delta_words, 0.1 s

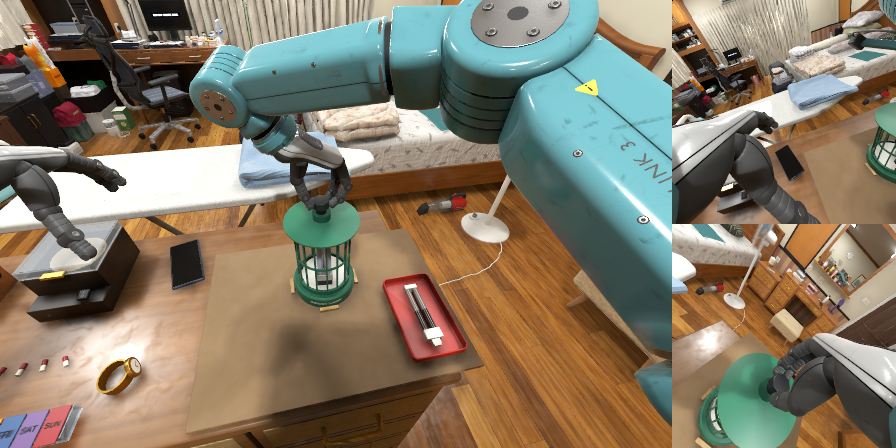R -28 289 387, 0 100 1, 97 0 24, 22, tips 10 28 124, 25 64 125, 7 67 125. L -304 234 279, 37 92 14, 34 0 -94, 96, tips 14 27 114, 21 -121 115, 4 -122 116. Base. Head -17 42. Camera 535, 0 67 75, 100 0 0

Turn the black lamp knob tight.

R down 5 near 2 tipnear 1 close 15t516529489i497486495m498485494 L right 0 close 1t501500500i500501500m500500500 B500500500 E500500
